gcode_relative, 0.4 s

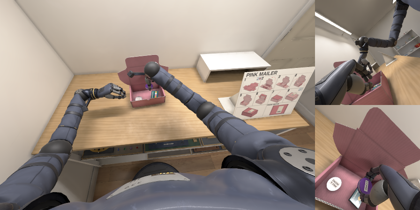R 628 -48 922, 0 0 -100, 100 -4 0, 38, tips 15 19 124, 24 73 125, 7 72 126, -10 42 56, -22 42 51. L 570 122 919, 1 -79 -62, -1 62 -79, 5, tips 15 -36 125, 23 -57 125, 6 -57 126, -10 -40 66, -21 -39 60. Base. Head -10 55. Camera 122 -12 1412, 57 -10 -81, -18 -98 0

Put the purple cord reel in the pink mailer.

T1 G91 G1 X20.2 Y23.2 Z-70.3 A-0.1 B0.2 C-1.2 S23.8
T2 G91 G1 X0.0 Y0.0 Z0.0 A0.0 B0.0 C0.0 S5.4
